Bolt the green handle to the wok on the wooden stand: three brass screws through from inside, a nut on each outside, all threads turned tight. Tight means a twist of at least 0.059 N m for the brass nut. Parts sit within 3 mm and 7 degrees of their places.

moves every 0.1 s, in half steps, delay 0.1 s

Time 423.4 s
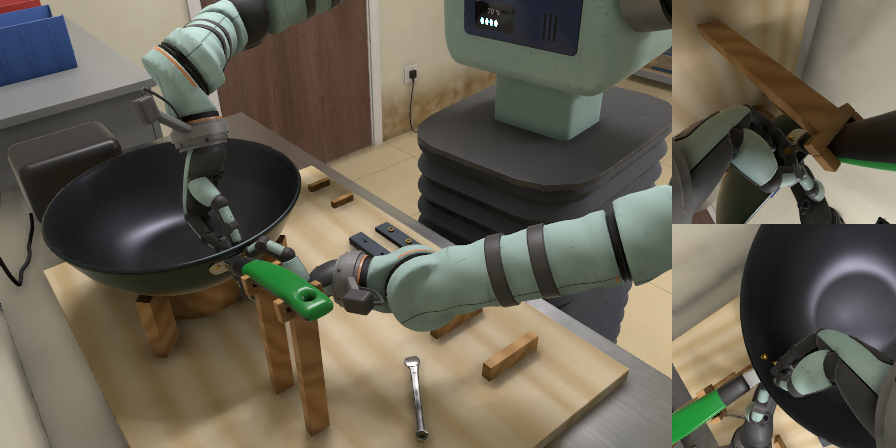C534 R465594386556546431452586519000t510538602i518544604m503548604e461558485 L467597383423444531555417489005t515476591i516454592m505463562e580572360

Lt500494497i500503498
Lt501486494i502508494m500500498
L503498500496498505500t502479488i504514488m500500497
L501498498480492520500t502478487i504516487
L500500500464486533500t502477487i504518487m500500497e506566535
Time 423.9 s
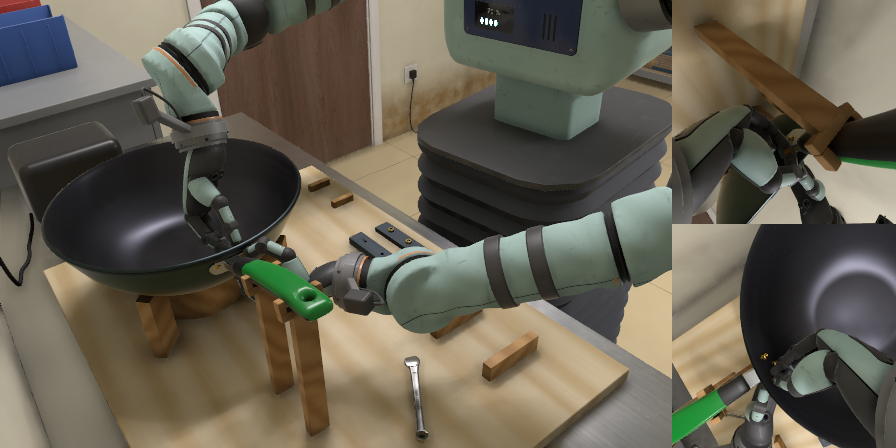C534 R465594386556546431452586519000t510538602i518544604m503548604e461558485 L467597383424443531557418490004t515475592i516455592m505463561e580573360

L500500500460482540500m500500497
L501500498458482538500t500478486
L501498498456480537500t499478485m500500497
L500498500462482534500
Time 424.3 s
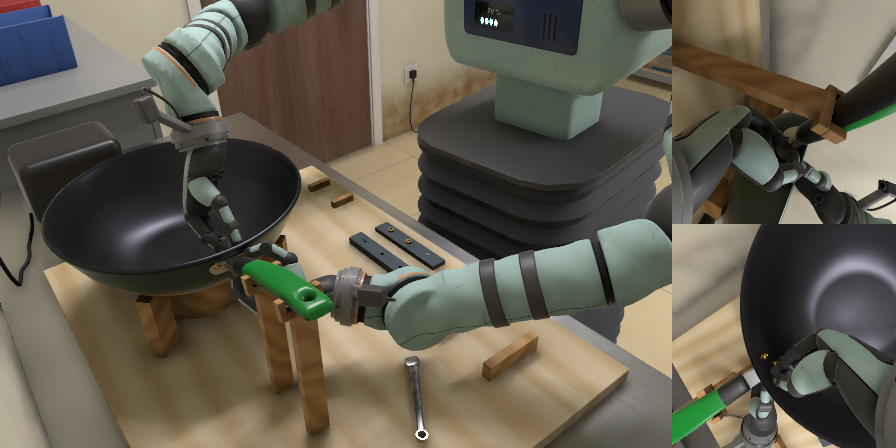C534 R465594386556546431452586519000t509537602i518544604m503548604e461558485 L467597383438434543578441523002t519474593i516456591m506463557e580588370

L502498501477488520500
Lm500500498
hold
L504496501499500502500
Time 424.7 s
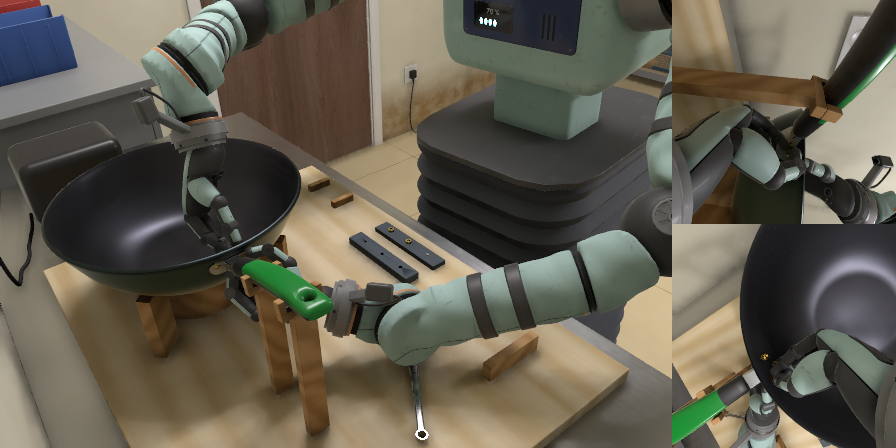C534 R465594386556546431452586519000t509537602i518544604m503548604e461558485 L467597383442433548582455536001t522473593i516456591m506463555e579590373

Lt495479484m500499498
hold
hold
Lt497485491i502511493
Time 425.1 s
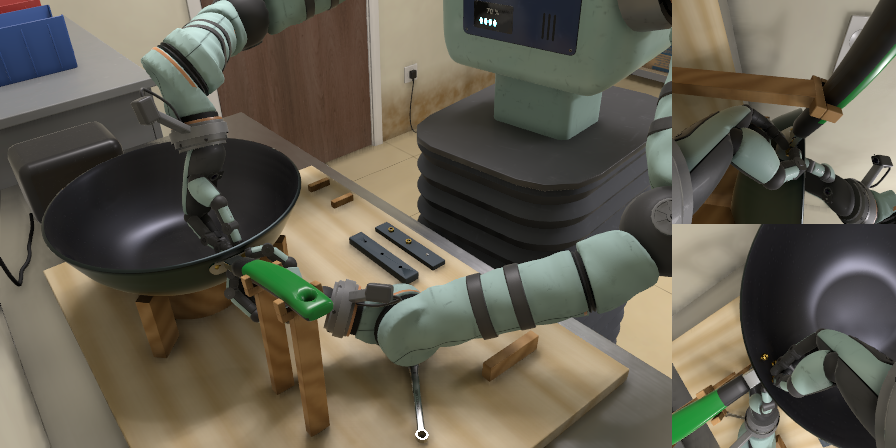C534 R465594386556546431452586519000t509537603i518544604m503548604e461558486 L467597383443433548582455536002t522473593i516456591m506462553e579590373

L506496502t499496498i501503498m500500501
Lt500501500i500499500
L506494502504502498500t499502500
L506494502526512479500t499503500i499498500
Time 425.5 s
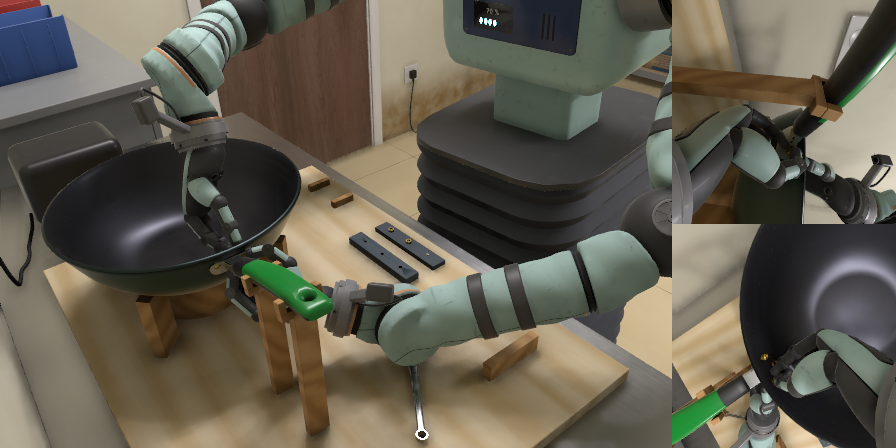C534 R465595386556546431452586518000t509537603i518544604m503548604e461558486 L467597384443433548582456536002t523473593i516456591m506462553e579590373

L504494501550522458500t500504500i500498500
L504494501559524447500t498504499i499493500m500501502
L504494501558524444500t496501499i499492500m500501504
L503494502557524443500t495498498m500500505
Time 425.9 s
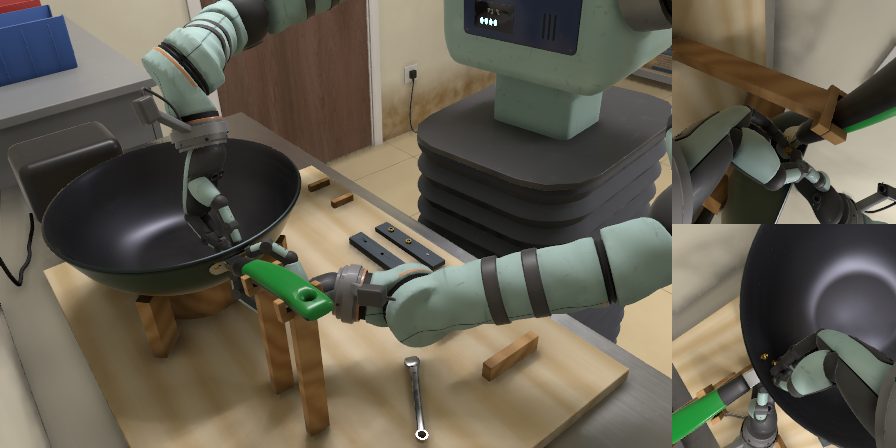C534 R465594386556546431452586519000t510538602i518544604m503548604e461558485 L467597384428439534565424501008t521477592i515451591m506463554e582577362

L504494501551522443500t495497499i499495501m500500505
L503494500531512463500i500498501m500500505
L501494498510504487500
Lt499498499i500501500
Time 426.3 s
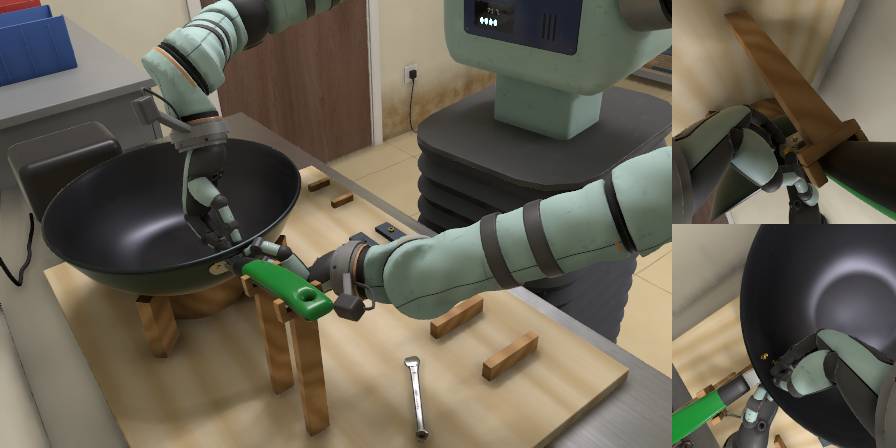C534 R465594386556546431452586518000t509537602i518544604m503548604e461558485 L467597383414455526537412470008t516475591i515445592m506463560e577560357

Lt500492497i501507497m500500499
Lt501490495i502510495m500500497
Lt501490495i502510495
Lt500503501i499496502m500500502
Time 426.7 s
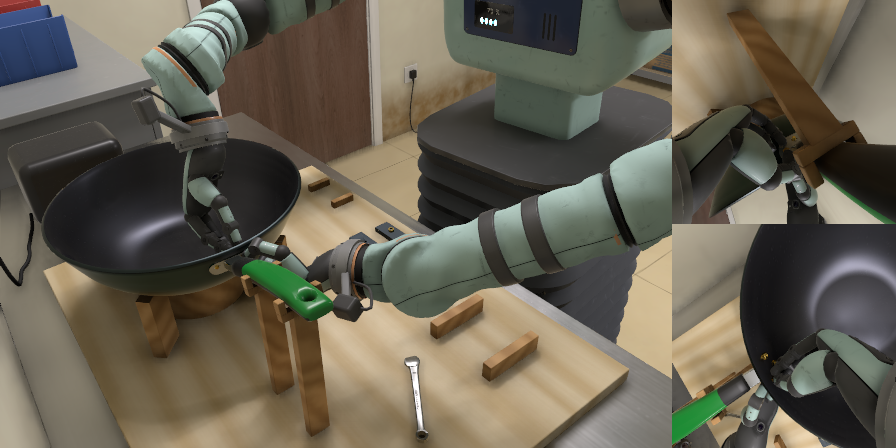C534 R465594386556546431452586519000t510538602i518544604m503548604e461558485 L467597383414456527536412469001t515471589i516451589m506463560e577558357

Lt499504501i498495503
Lt499505502i498494504
Lt499503501i499498502
hold
